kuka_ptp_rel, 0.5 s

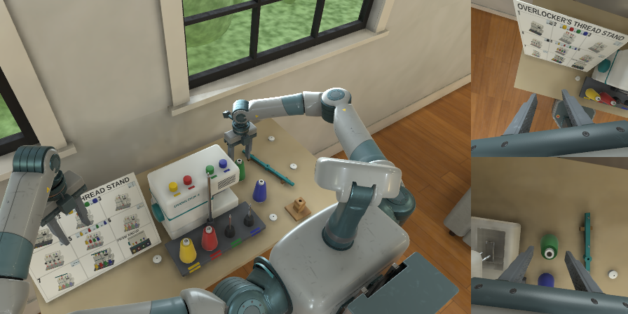R joints 92 30 -105 84 -86 77 -127, 683 -185 117, 0 0 -100, 0 -100 0, 73. L joints 132 71 -108 106 -71 108 -120, 484 480 403, 0 0 -100, 41 -91 0, 58. Torso joints 671. Base. Camera -146 424 1204, 56 -40 -72, -56 -83 3

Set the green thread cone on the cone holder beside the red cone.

R: PTP_REL {A1 -3.01, A2 -0.68, A3 -0.62, A4 -1.55, A5 -2.00, A6 -2.39, A7 -0.27}
L: PTP_REL {A1 0.03, A2 0.05, A3 0.01, A4 0.05, A5 0.00, A6 0.01, A7 0.01}
